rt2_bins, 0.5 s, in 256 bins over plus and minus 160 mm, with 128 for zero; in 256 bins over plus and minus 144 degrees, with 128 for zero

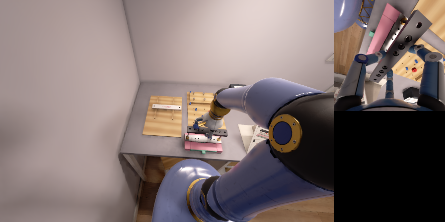R 349 -20 130, 3 1 -100, 100 0 3, 63, tips 0 -17 147, 43 29 146, -43 27 147. Base. Head 5 52. Camera 16 157 703, 62 5 -78, 8 -100 0

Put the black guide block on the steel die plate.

0 128 128 121 127 130 129 169 128 128 128 128 128 128 128 128 128 128 128 128 128 128
